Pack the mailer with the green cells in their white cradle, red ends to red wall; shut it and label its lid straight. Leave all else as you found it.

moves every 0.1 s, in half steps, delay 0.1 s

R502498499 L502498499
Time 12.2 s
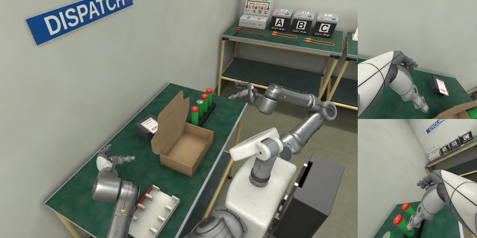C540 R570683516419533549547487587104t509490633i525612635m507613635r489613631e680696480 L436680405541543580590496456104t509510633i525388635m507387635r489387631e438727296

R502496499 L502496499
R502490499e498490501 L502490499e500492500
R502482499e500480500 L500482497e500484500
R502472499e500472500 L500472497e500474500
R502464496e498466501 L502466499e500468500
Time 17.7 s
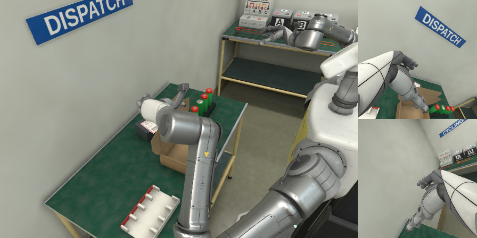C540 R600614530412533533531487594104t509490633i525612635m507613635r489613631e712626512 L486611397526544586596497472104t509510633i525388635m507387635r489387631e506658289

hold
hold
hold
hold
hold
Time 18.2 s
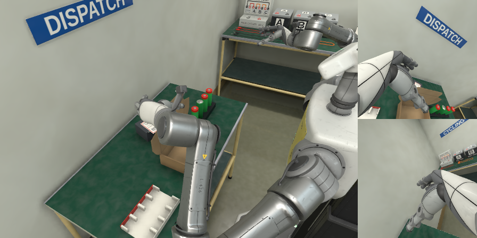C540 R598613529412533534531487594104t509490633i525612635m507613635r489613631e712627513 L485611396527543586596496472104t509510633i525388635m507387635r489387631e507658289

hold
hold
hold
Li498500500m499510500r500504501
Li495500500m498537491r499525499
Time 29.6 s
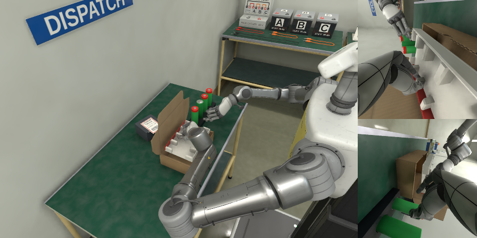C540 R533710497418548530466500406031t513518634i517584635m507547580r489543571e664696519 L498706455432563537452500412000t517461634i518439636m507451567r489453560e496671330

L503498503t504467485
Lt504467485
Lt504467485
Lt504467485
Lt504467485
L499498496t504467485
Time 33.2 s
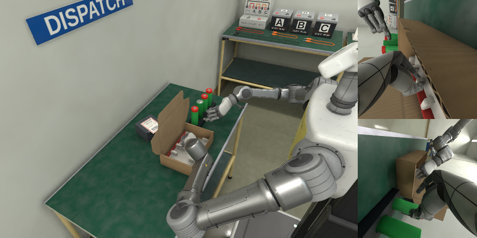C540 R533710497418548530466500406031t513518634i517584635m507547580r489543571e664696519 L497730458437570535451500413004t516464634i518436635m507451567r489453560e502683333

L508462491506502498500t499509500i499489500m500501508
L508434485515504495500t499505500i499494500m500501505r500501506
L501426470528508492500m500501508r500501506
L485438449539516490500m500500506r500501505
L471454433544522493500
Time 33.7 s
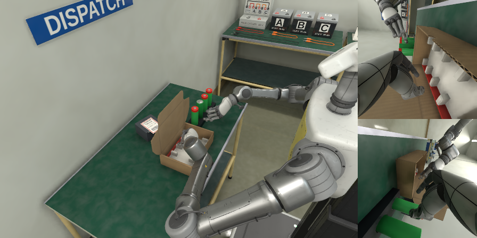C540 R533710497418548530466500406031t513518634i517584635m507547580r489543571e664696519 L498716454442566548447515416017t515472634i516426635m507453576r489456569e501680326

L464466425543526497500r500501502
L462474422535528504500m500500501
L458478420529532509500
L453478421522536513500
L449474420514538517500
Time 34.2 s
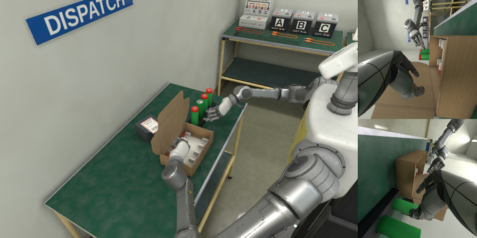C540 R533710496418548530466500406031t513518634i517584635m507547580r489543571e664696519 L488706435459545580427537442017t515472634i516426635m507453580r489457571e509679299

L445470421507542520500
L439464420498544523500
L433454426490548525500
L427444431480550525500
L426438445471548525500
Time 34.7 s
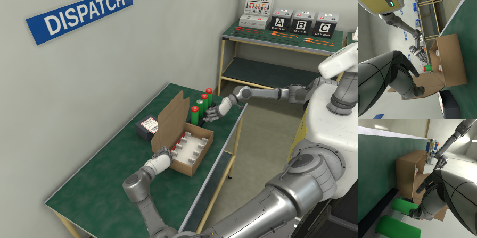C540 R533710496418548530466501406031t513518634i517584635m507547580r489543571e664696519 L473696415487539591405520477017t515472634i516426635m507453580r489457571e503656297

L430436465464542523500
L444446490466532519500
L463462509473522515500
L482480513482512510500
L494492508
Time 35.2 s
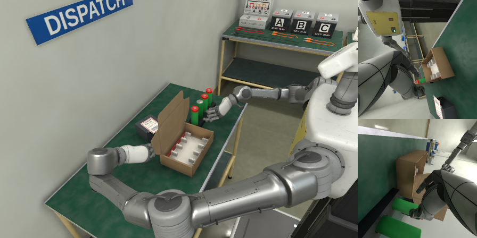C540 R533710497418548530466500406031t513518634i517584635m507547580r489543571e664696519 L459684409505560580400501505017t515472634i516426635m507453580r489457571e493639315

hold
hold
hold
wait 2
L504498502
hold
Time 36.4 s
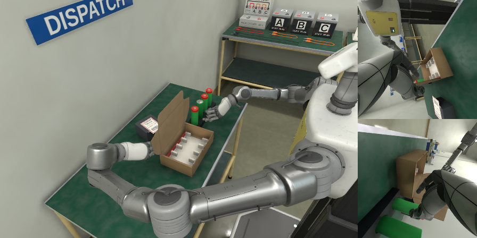C540 R532711497418548530466500406031t513518634i517584635m507547580r489543571e663697519 L459684410504562579400500506017t515472634i516426635m507453580r489457571e492638318

R452520518
R451522516
R456518514
R471512509
R484508506
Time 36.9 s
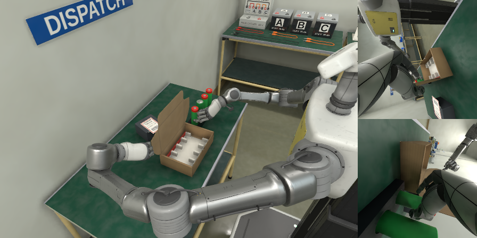C540 R519717501417548529466499406032t513517634i517584635m507547580r489543571e652701517 L458684410505562578400500506017t515472634i516426635m507453580r489457571e492638318

R494502502
Ri500501500
hold
Rt500499499
Rt500501500i499499501
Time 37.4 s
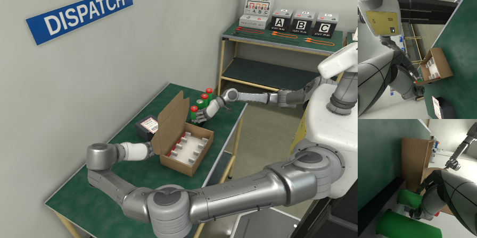C540 R518717502417548530466500406031t513518634i517585635m507547580r489543571e650702516 L459684410505562579400500506017t515472634i516426635m507453580r489457571e492638318

Rt501504500i500495500
Ri500495500
Rt500504500i500494500
Rt501503500i500495500
Rt501503500i500495500
Rt500499500i500495500
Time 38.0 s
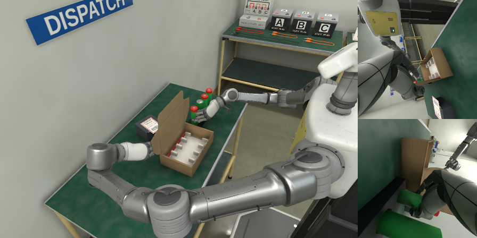C540 R518717502417548530466500406024t514522634i516578636m507547580r489543571e650702516 L459684410505562579400500506017t515472634i516426635m507453580r489457571e492638318

Rt500501500i500499500
Rt501514497i502487497m500500498r500500498
Rt503528492i504475492m500500496r500500497
Rt504536488i505467487r500500497
Rt503534488m500500497r500500497
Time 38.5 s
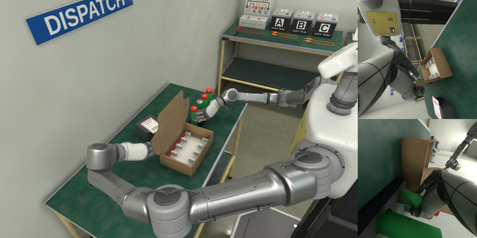C540 R518717502417548530466500406020t514525634i517575635m507547578r489544569e650702516 L459684410505562579400500506017t515472634i516426635m507453580r489457571e492638318

R500498500t504534488i503466486m500500497r500500497
R501490502t504534488m500500497r500500497
R503476500t504534488m500500497r500500497
R503450500t504531490i504470489m500500497r500501497
R505428496502500499500t504535488i505467487m500500497r500501497
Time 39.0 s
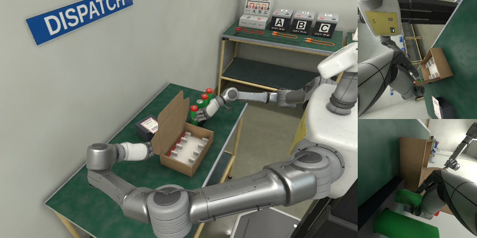C540 R517715502417548529466499406019t514525634i517574635m507547573r489544565e650701517 L458684411505562578400500506017t515472634i516426635m507453580r489457571e492638318

R512416474509498495500t504535488m500500497
R522418446518498490500t505534488m500500497r500501498
R533434413518500484500t504534488m500501498e460454530
R537448386511504480500t505534488m500501498r500501499e434478512
R533462373503508476500t505534488m500501499r500501499e402494497
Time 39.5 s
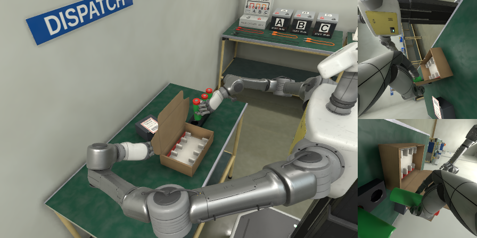C540 R522697492421551534467512406019t514525634i518574635m507547569r489545561e645688527 L459684411505562578400500506017t515472634i516426635m507453580r489457571e492638318

R524470368498510473500t505534488e372502484
R511480366488512471500t505534488e351508462
R498486367480514467500t505534488e341510442
R481492368473514463500t505534488e343512422
R465498374467514462500t505534488e362512411
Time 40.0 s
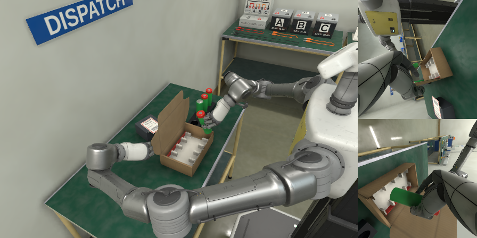C540 R527691457440571538461515409020t514525634i518574635m507548568r489546560e611688520 L458684410505562578400500506017t515472634i516426635m507453580r489457571e492638318

R447512393462514462500t505534488e396518410
R435528416463514463500t505534488
R450546451469510474500t505534488
R469558482480506486500t505534488
R478552506490502495500t505535488
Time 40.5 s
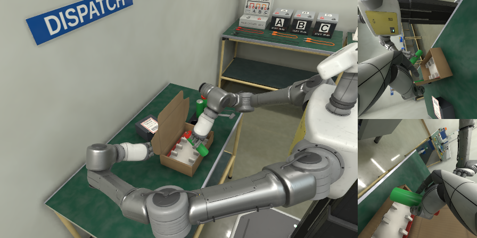C540 R514698430473594518452503412020t514525634i518574635m507548568r489546560e585693498 L458684410505562579400500506017t515472634i516426635m507453580r489457571e492638318

R479540515t505535488
R478532517498500501500t505535488
R479530515t506535488
R486526512
R492518507500500503500t505531490i503470489
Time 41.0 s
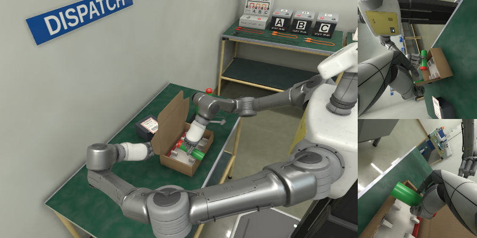C540 R508710432476596514451501413020t514525634i518574635m507548568r489546560e588698496 L458684410504562579400500506017t515472634i516426635m507453580r489457571e492638318

R498508504t505523494i502477493m500501499
Rt504516497i502485497r500501499
Rt504516497
Rt504516496i502484496
Rt504519495i502480494m500499501r500500501
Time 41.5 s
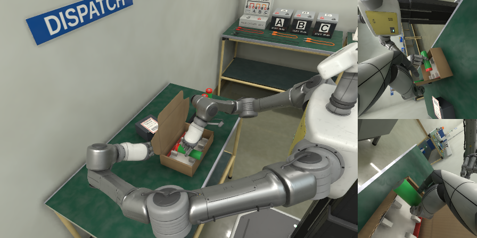C540 R506713433475596514451500413021t514525634i517575636m507549567r489547559e589699496 L458684410505562579400500506017t515472634i516426635m507453580r489457571e492638318

R497492505495500504500t504523494i502476493
R486488512491500508500t505526492i504474491
R476492521481498514500t504525493i504476492
R470502526470498521500t504516496i503484496m500501499r500500499
R474524522473498521500t504518496i502483495
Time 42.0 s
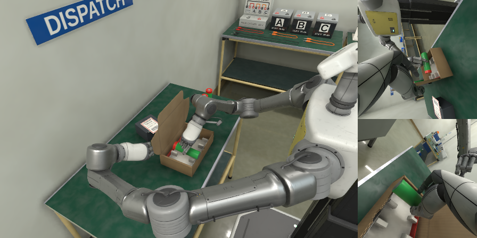C540 R502712435470595506452491413020t514525634i517575635m507548568r489547560e592701496 L458684410505562579400500506017t515472634i516426635m507453580r489457571e492638318

R482544510482500516500
R490550495489500509500t504522494i502479494m500500501r500500501
R495550488t504526493i503476493
R497544487t505529491i504473491
R498534491t505532489i505470489
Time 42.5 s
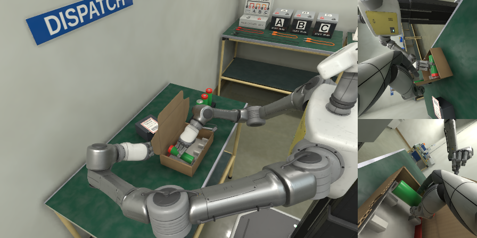C540 R497723436460591491455472415021t514525634i516574635m507549568r489547560e601711491 L458684410505562579400500506017t515472634i516426635m507453580r489457571e492638318

R500520494t505536487i505467487
R503510497t505535488
Rt505534488i501466486
R503502500t505533488i491465484
hold
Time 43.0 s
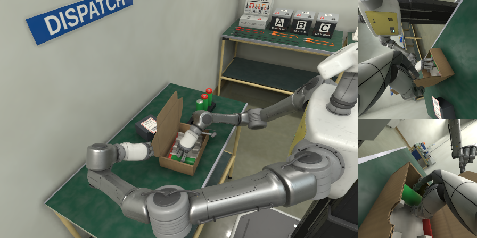C540 R496728435459591491454472416018t515527634i530573636m507549568r489547560e602713488 L459684410505562579400500506017t515472634i516426635m507453580r489457571e492638318

Rt507534488i500466486
hold
R501500502501502502500
R501500502501506502500t508534488
R501500504500510500500t509534488
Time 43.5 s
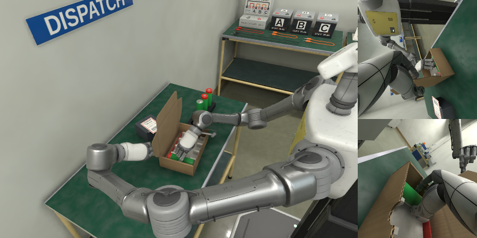C540 R496728435459591492455472415019t515526634i524574636m507549568r489547560e602713488 L458684410505562579400500506017t515472634i516426635m507453580r489457571e492638318

R500500506500514500500t509534488i498465485
R497500505500516500500t510534488
R497500505500514500500t510534487
R498498504500512500500t511535488i500466486
R501500502500510500500t511535487
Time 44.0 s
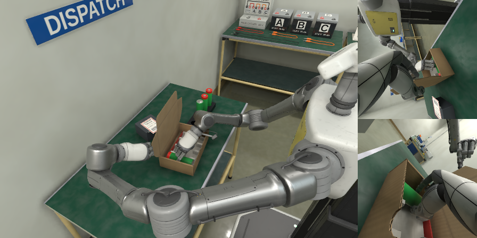C540 R495729436459591496445472421019t515526634i522574636m507549568r489547560e603714487 L458684410505562579400500506017t515472634i516426635m507453580r489457571e492638318

Rt511535487i501467486
R503498500t511536487i503468487
Rt512536487i504468488
Rt512536487i501467487
Rt512534487i495464484
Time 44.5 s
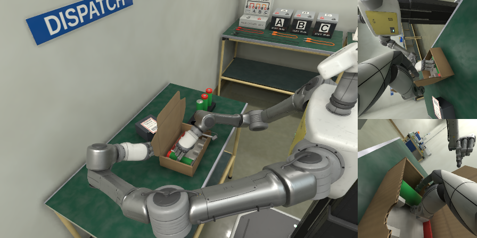C540 R494728436459591498442472423019t515526634i527574636m507549568r489547560e603715487 L458684410505562579400500506017t515472634i516426635m507453580r489457571e492638318

Rt513534487
R503498500500496500500t513535487i501466486
R503498497500492500500t514535487
R502498496498488501500t514535487i502467487
R503498495498484501500t514535487
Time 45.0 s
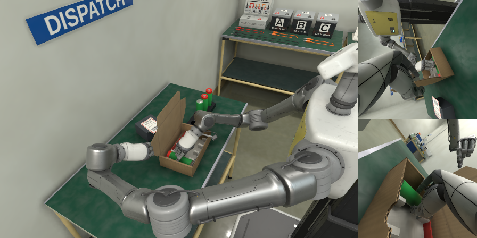C540 R495729436459591497445473421020t514526634i519574635m507549568r489547560e603714487 L458684410505562579400500506017t515472634i516426635m507453580r489457571e492638318

R502498496500486500500t514535487i504468487
R503498497500492500500t514536487i505469488
Rt514535487i504467487
R503498500t514534488i501465486
Rt514535487i506468488
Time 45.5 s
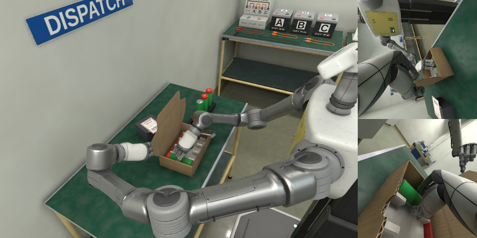C540 R495729435460591493453472416020t515526634i515575635m507549568r489547560e601713488 L458684410505562579400500506017t515472634i516426635m507453580r489457571e492638318

Rt514535487
R503498500501498502500t514534487i503466486
R504498502501494502500t514534488i502465486
R504498502500490500500t514534488
R506498500500484500500t514534487i502466486
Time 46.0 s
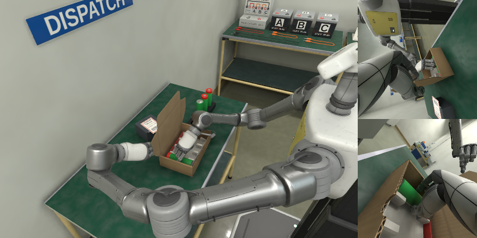C540 R495729435459591492454472416019t515527634i519575636m507549568r489547560e601713488 L458684410505562579400500506017t515472634i516426635m507453580r489457571e492638318

R506496500500480500500t515534487i505467487
R504498502500478500500t514534487
R503498500500480500500t515534487i501465485
R503498500500484500500t515533488i503465486
R503496500500490500500t515533488i504466487
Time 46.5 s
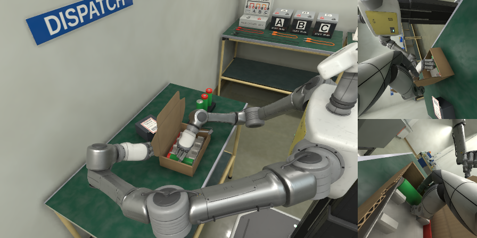C540 R495729434462591486469472409019t515527633i517576635m507549568r489547560e598711489 L458684410505562579400500506017t515472634i516426635m507453580r489457571e492638318

Rt515534488i506468488
R504496499501498502500t515533488i505467488
Rt515533488i501463485
R503498500498498501500t515533488i504465486
Rt515533488i506467488
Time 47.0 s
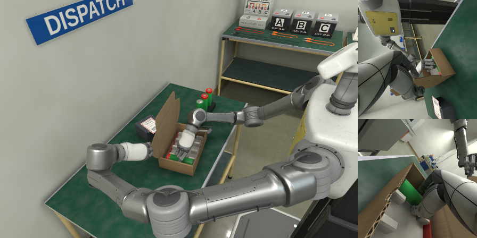C540 R495729434462591484473473408019t515527633i515576635m507549568r489547560e597710489 L458684410505562579400500506017t515472634i516426635m507453580r489457571e492638318

Rt515533488
R503496500t515533488
R501496502t515533488i505465487
R498496501t515533488i504465486
R497496503t515533488i506467488
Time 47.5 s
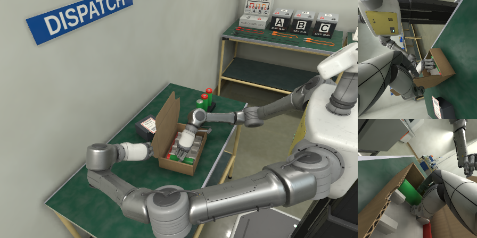C540 R495729434462591483473472408019t515527633i515576635m507549568r489547560e597710489 L458684410505562579400500506017t515472634i516426635m507453580r489457571e492638318

R495496504t515533488
R497496503t515533488
R498494501t514533488i506466487
Rt514533488
Rt514533488
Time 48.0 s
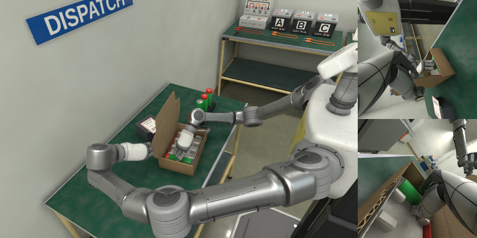C540 R494729435462591483473472408019t515527633i516576635m507549568r489547560e596709489 L458684410505562579400500506017t515472634i516426635m507453580r489457571e492638318

Rt514533488i504465486
Rt515533488
R503498500t510522494i502476493
R503496500t502505499i501494499
R504494502t500499500i502500500
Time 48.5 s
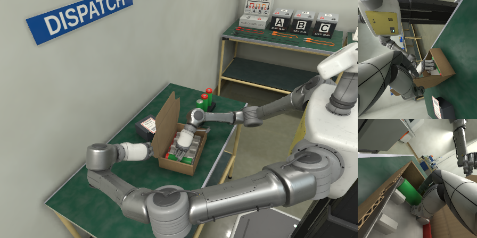C540 R494729435462591483473472408019t515527633i516576636m507549568r489547560e596709489 L458684410505562579400500506017t515472634i516426635m507453580r489457571e492638318

Ri501501500
Ri501501500
R503496500t500500499i500501500
R503494503t500499500i501502500
R504484505t500499500
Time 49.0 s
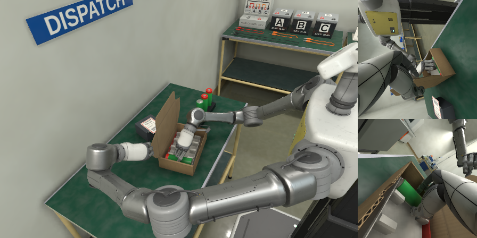C540 R494728435462591483473472408023t514524633i518578636m507549568r489547560e596709489 L458684410505562579400500506017t515472634i516426635m507453580r489457571e492638318

R507468508503500500500
R513440515511500504500t500499500i499499500m500499505r500498504
R525424529523498512500i498498500m500499506r500499505
R543432553538494520500t500500501m500500506r500499506
R561450577546492526500m500500506r500499506
